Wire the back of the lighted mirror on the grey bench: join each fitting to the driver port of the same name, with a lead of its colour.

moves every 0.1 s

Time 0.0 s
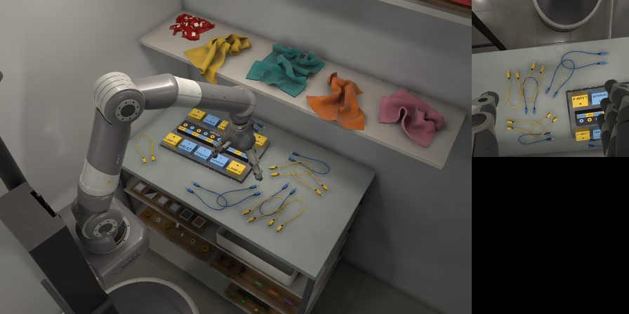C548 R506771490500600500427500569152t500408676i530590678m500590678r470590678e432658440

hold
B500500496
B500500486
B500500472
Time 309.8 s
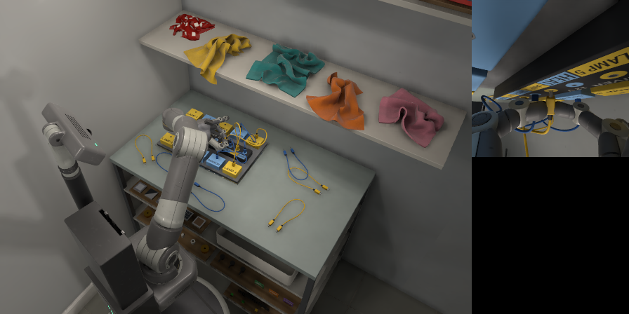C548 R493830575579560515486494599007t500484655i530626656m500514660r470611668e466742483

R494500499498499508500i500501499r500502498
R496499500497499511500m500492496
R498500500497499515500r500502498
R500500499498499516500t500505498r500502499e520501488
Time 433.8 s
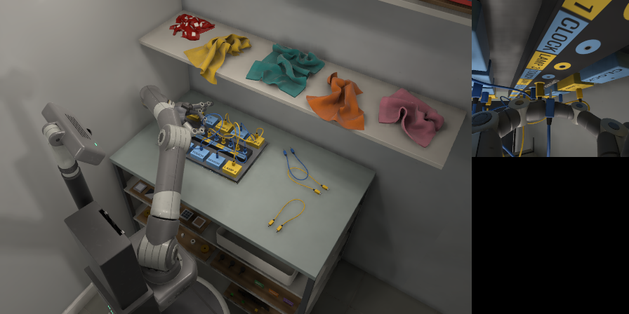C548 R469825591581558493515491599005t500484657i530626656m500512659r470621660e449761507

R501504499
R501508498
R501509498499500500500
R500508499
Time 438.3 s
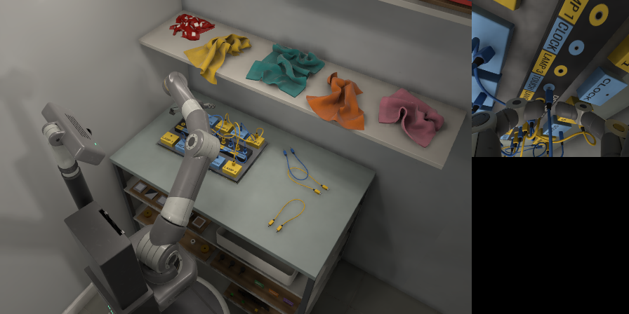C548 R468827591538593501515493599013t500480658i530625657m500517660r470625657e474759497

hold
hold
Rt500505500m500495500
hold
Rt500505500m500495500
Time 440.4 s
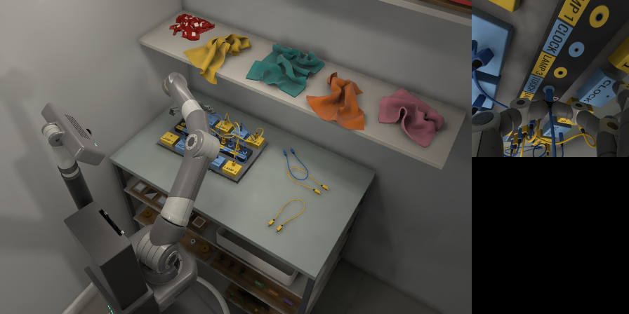C548 R467829591538592501515493599003t500485659i530599674m500511661r470598675e473760497

R501512501i500495502r500497501
R501512501
R501515501r500498501
R501516501
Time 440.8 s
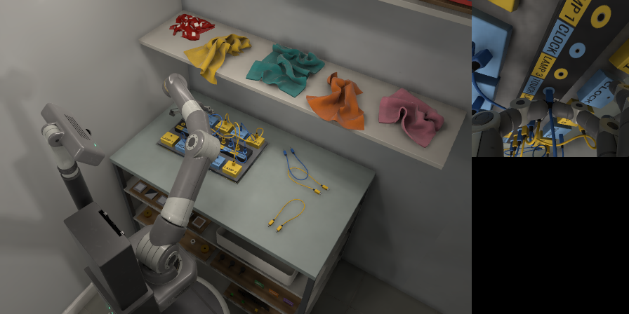C548 R467829591538592502515492599004t500485658i530595676m500512660r470596676e474760497

R501516501
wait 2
R501507500
R501500500
R501499500
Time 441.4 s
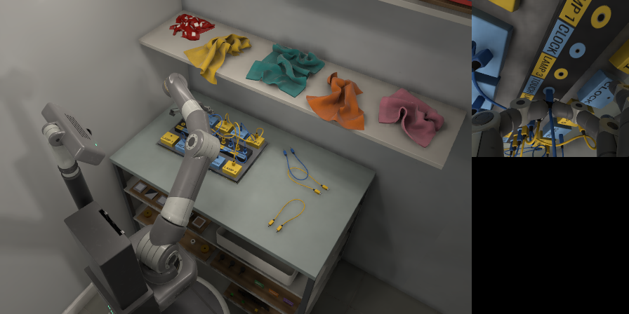C548 R467829591538593501514493599003t500485659i530595676m500511661r470595677e474760497

Re502503501
hold
hold
R500499500
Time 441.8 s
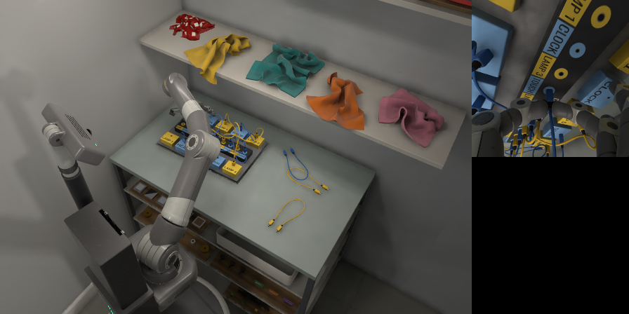C548 R467829591538593501514493599003t500485659i530595676m500511661r470595677e474760497

Rt500515490i500507497m500477484r500507496
R497497500500500499500t500502496i500520489m500494493r500520488
R492494501500500497500t500493500i500518489m500507499r500520488
R484489501500500495500t500492500i500518488m500510499r500516489
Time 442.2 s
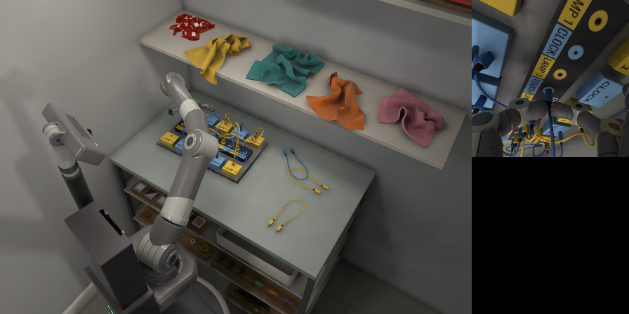C548 R465827591541591501514493599007t500483658i530612666m500513659r470613666e472760498

R478485500499500495500t500492500i500514489m500511501r500514490
R476477499499498496500t500496500m500505501r500510492
R476468496500495499500t500499499
R477461487500492503500i500503497
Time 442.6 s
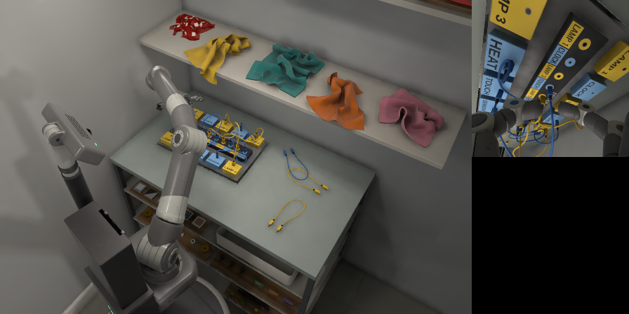C548 R455815590544590503509493599020t500477658i530622660m500521660r470624657e463755498

R479461478500489506500i500504496
R485467466500486508500
R490476455499484509500e516461446
R495485454499486508500e509463444
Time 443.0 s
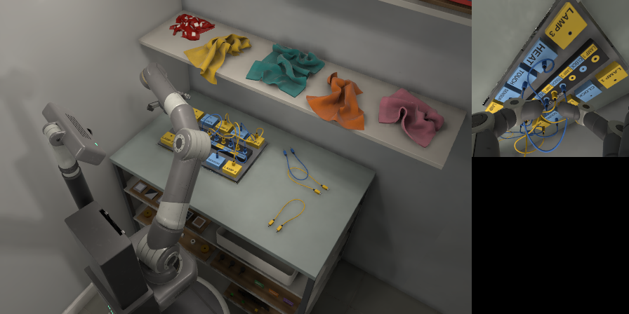C548 R448802575532594511488493599020t500477657i530622659m500520660r470624657e467741481

R495490459498488508500
R497493463497488508500
R501494464498489507500
R503495465498490506500
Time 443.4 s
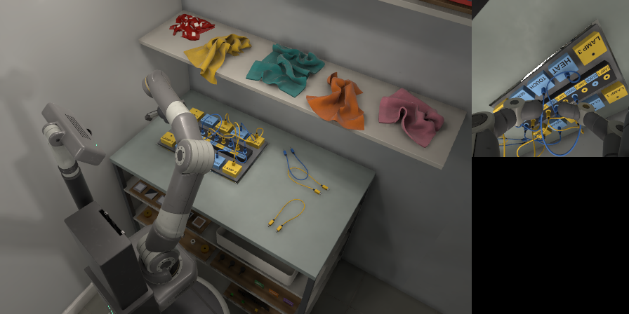C548 R446799560522597514473492596020t500477658i530622659m500520660r470624657e471731460

R505497467497490505500e518497468
R510499468497491505500e527504472
R519502469498492505500
R525504469498492505500
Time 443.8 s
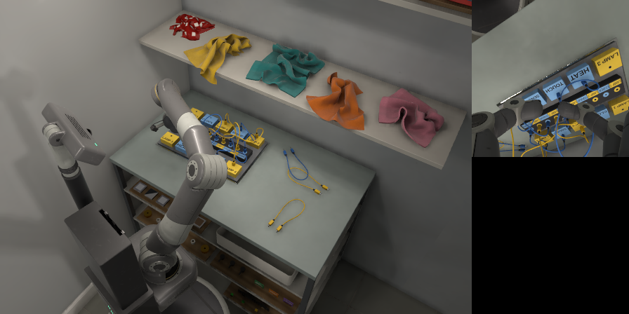C548 R450799546513598514459492591020t500477658i530622659m500520660r470624657e481731445

R533508467497492504500
R541511464497492504500e535518462
R546513462497491504500e536522459
R548513461497491504500e530523457
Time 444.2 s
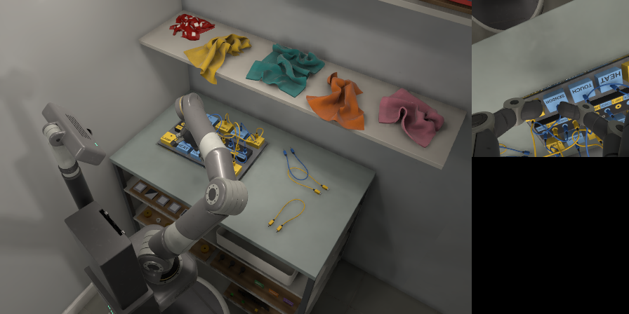C548 R469804528504599513446491584020t500477658i530622659m500520660r470624657e495739428

R547513462497491504500
R546513462497491504500
R547513462497492503500
R547512462497492503500
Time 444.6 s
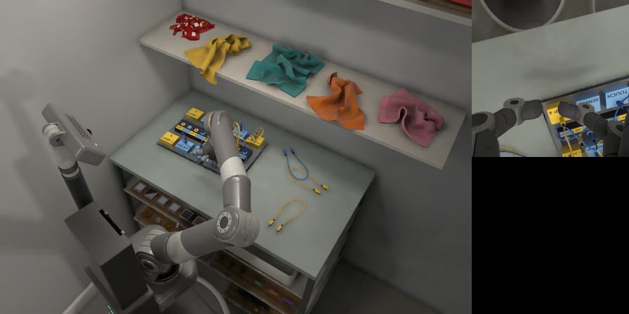C548 R489809511497599510436490576020t500477658i530622659m500520660r470624657e503748408

R547513461497491503500e506518466
R547513461496491503500e504516469
R547513462496491503500e499512473
R546513462496491503500e496508477
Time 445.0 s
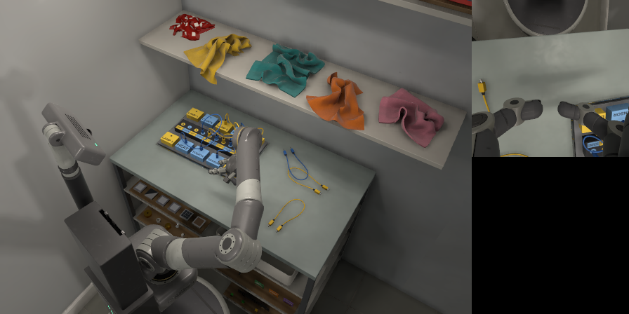C548 R509815493490599505426489566020t500477658i530622659m500520660r470624657e504756393

R547516463496492502500e496507481
R548519466497493502500e498506485
R548523469497494502500e500507489
R548526470497495501500e503509493
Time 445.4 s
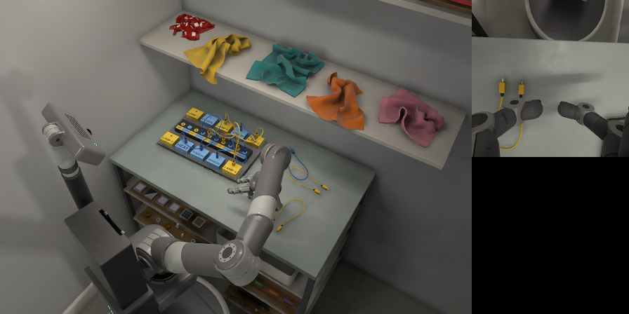C548 R526822480486599501420488559020t500477658i530622659m500520660r470624657e503759386

R544528473498496500500e505511495
R541528476498497500500e507511496
R532525482498498500500
R521519488
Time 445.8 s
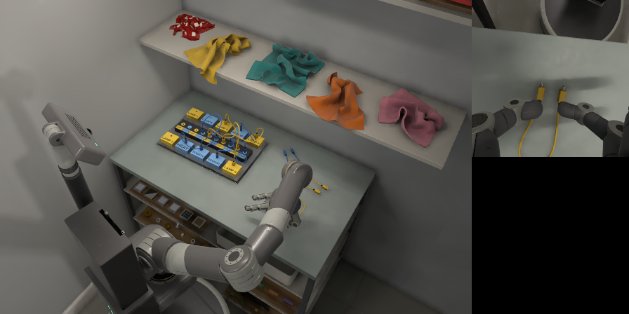C548 R544835468484599498417488555020t500477658i530622659m500520660r470624657e506764384

R510510494
R504503498
R501501500
hold
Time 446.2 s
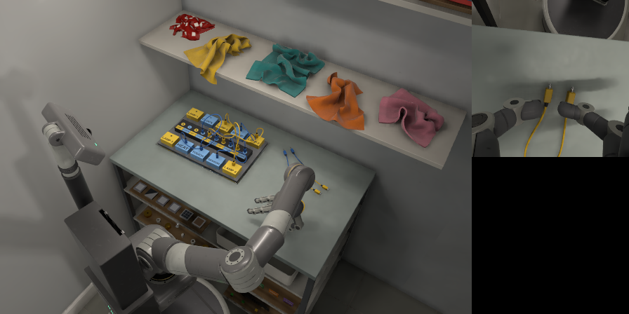C548 R546837467485599497417489555020t500477658i530622659m500520660r470624657e506765384

R500500500500500500500
R500504500
R499511500
R500515499
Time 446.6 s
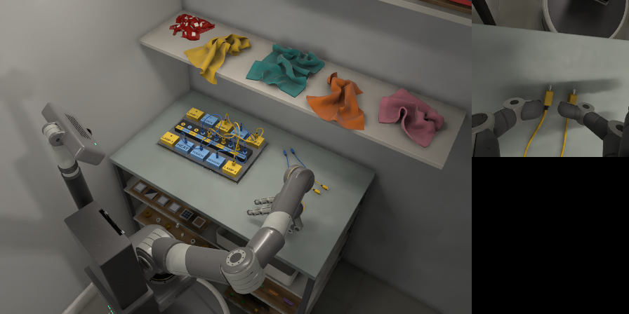C548 R546840467485599497417489555020t500477658i530622659m500520660r470624657e507766384

R502515498
R505510496500499500500e503508497
R507504494500498500500
R509501493500498499500
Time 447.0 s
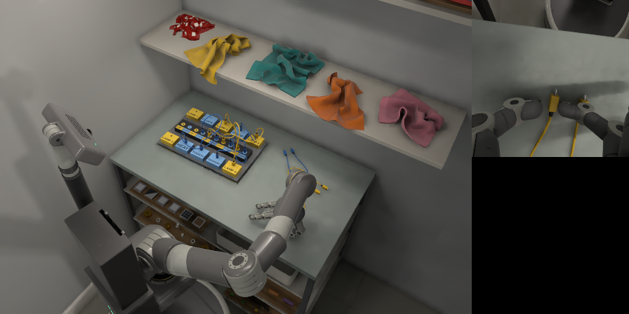C548 R548843465485599497416489553020t500477658i530622659m500520660r470624657e508769383

R509501493499499498500
R508501494497499496500
R507502495496499494500
R504501498498499495500
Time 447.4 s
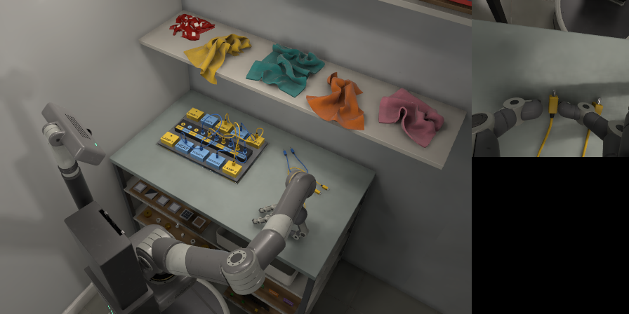C548 R552844462491599493415496552020t500477657i530622659m500520660r470624657e507767383

hold
hold
hold
R498501500t500501501i500503497m500498500
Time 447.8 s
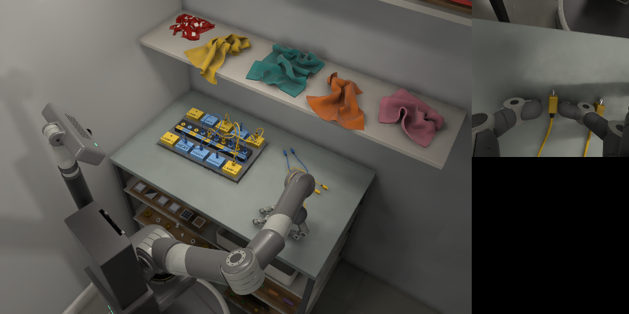C548 R552844462492599493414497552020t500477657i530622659m500520660r470624657e506766383

R497502501499500500500t500505501m500495500
Rt500505500m500495500
R499502501m500495500
Rt500503500m500495500
R500502500t500500499i500503497m500497498
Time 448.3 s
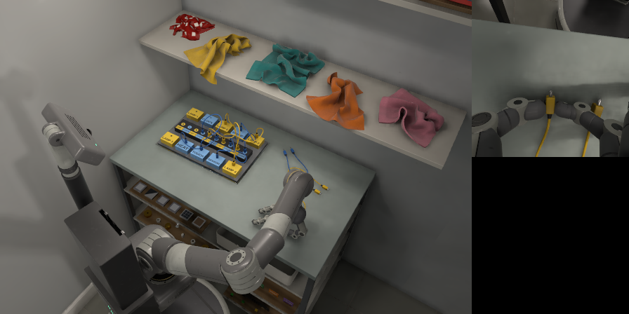C548 R551844463493599492414498552010t500482658i530621660m500515660r470624657e506766383

Rt500505497i500500499m500489494r500495504
Rt500510494i500497503m500482489r500493506
Rt500511494i500494505m500480488r500493506
Rt500512494i500494505m500480488r500492506
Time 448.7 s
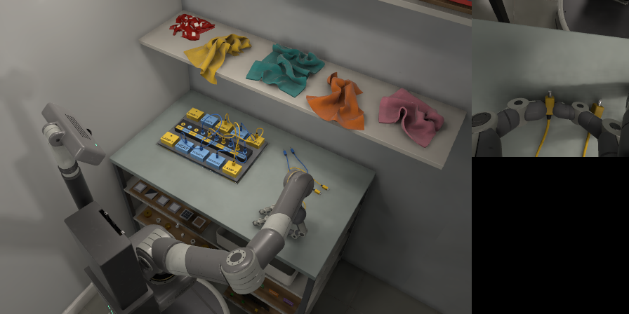C548 R551845463492599492414498552007t500483656i530617663m500513659r470621660e507766383

Rt500513494i500493505r500492506
Ri500494504
Ri500495503r500492506
R501498499i500494504
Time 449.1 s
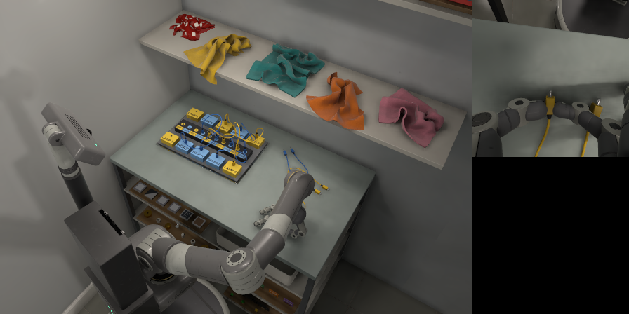C548 R551845463492599493414496552006t500484656i530612668m500513659r470619662e507766383

R501494499500501500500i500493505r500492506
R498488501500502500500i500493504r500492506e498497500
R494482504500504501500i500497501r500492505
R484480509501510501500i500501499r500492505
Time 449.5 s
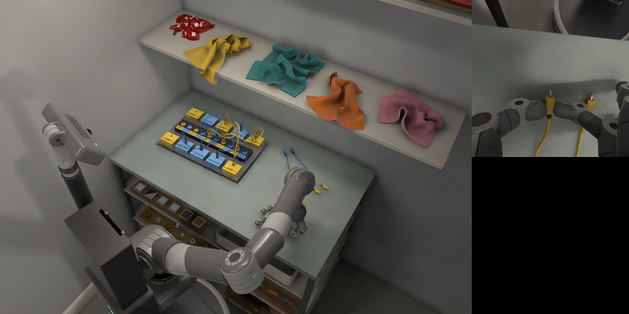C548 R550839463490599494416495555006t500484656i530603673m500513659r470609669e506765383

R474481515501517500500i500497501r500492505
R464483520501524500500i500495503r500492505e496497497
R458484524501529501500e498500497
R456484525501530501500i500495502r500497501e498499498
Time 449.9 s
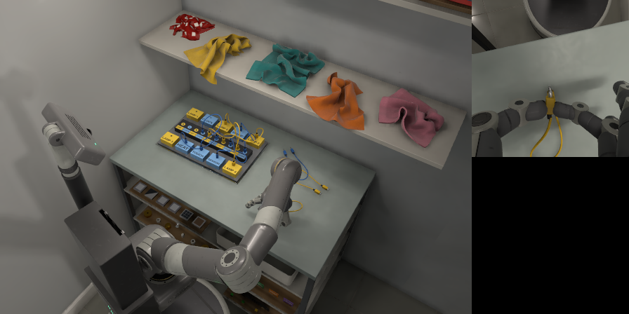C548 R535832472489599499440494580006t500484656i530600674m500513659r470600675e503763382

R455483526501528500500i500498501e498497501
R454484526501522500500e499496504
R454486525502516500500i500498501r500497501e501495508
R454487526502509500500e503494512
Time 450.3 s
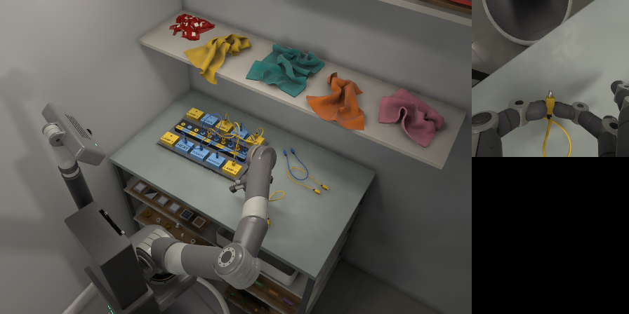C548 R518825483491600503469494595006t500484656i530598675m500513659r470599675e503760385

R453487526e505494517
R453488526501501500500e505493521
R454488525e504491524
R453487525501500500500e504490527
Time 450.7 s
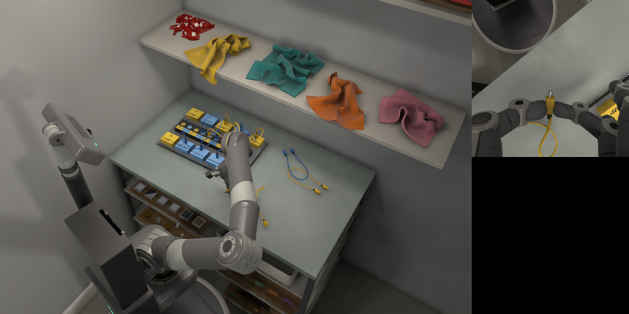C548 R495819496492600505475493596006t500484656i530596676m500513659r470596676e504756394

R454487526501500500500e503489529
R454487526501500500500e500488532
R454488526501501500500e498487533
R454487526
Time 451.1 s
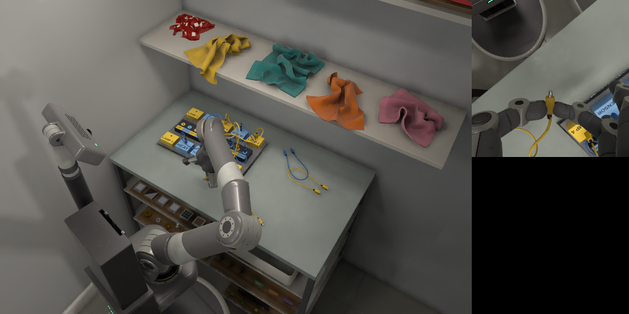C548 R474814507494600506475493597006t500484656i530596676m500513659r470596676e504750408

R453487526501500500500
R453488526501500500500
R454488525501501500500
R454487526
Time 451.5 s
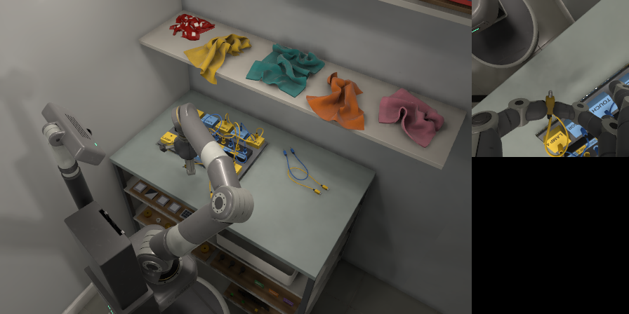C548 R454808519495600506476493597006t500484656i530596676m500513659r470596676e498741425

R454487526502500500500e480486536
R454487526502500499500e477487535
R454487526
R454487527501501500500
